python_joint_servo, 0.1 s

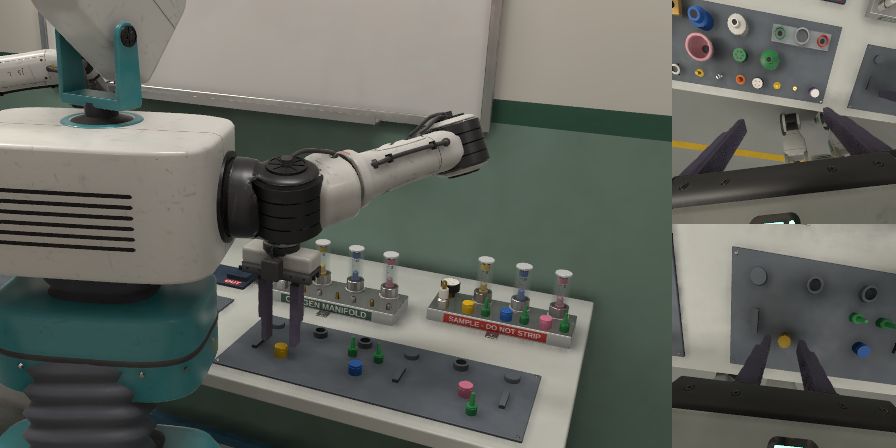R joints 100 49 -120 131 -100 68 -80, 324 -189 806, 0 1 -100, -30 -95 0, 43. L joints 104 41 -83 117 -73 99 -101, 366 142 1008, 0 0 -100, 0 -100 0, 128. Torso joints 325. Base. Camera -821 -373 1435, 94 8 -34, 9 -100 3
right.servo_j([1.749, 0.849, -2.100, 2.280, -1.742, 1.191, -1.403])
right.gripper.move(0.043)
left.servo_j([1.817, 0.707, -1.447, 2.047, -1.270, 1.733, -1.765])
left.gripper.move(0.128)
torso.move(0.325)
base.move(0.000, 0.000, 0.000)

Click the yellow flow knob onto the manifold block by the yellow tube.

right.servo_j([1.711, 0.838, -2.116, 2.264, -1.788, 1.170, -1.391])
